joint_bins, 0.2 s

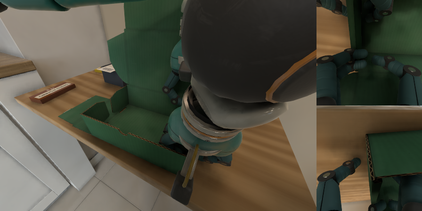R joints 87 31 -92 122 50 -85 38, 354 -15 19, 36 0 -93, 21 97 8, 30, tips 0 -25 144, 12 20 142, -12 24 144. L joints 80 30 -66 96 72 -91 -24, 434 -4 71, 5 -4 -100, 24 97 -2, 7, tips 0 13 130, 12 -11 131, -12 -12 132. Torso joints 472. Base. Head 12 35. Camera 191 18 240, 80 17 -57, 21 -98 0

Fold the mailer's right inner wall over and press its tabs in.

128 128 128 128 128 128 128 80 128 129 129 128 133 128 128 128 129 128 128 128 128 128 128 128 21 128 128 128 128 128 128 128 128 127 128 128 128 128 128 128
